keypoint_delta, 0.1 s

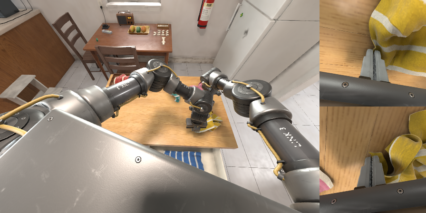R 307 666 405, 6 99 -11, 46 -13 -88, 2. L 223 666 250, 13 99 0, 99 -13 -4, 2. Base. Camera 1520, 0 84 54, 100 0 0

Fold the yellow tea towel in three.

R502494499502500496498501504 L501494500496501500505500500 B500500500
